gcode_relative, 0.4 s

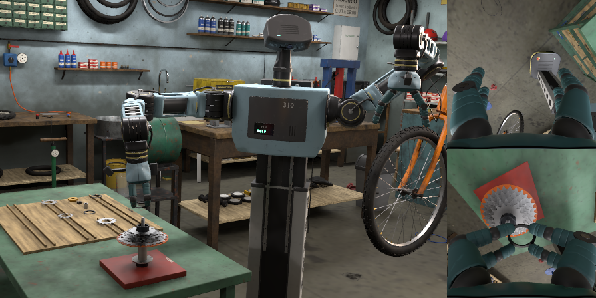R 545 -306 174, -5 7 -100, -91 -41 1, 17, tips 19 -17 110, 19 17 109, -19 18 110, -19 -18 110. L 353 369 444, 0 0 -100, 0 -100 0, 112, tips 19 66 131, 19 -66 131, -19 -66 131, -19 66 131. Base. Camera 1851 228 595, -96 -23 -17, -24 97 4

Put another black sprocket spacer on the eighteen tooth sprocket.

T1 G91 G1 X16.5 Y11.5 Z-31.5 A0.4 B0.0 C0.0 S2.3
T2 G91 G1 X-0.1 Y0.3 Z0.0
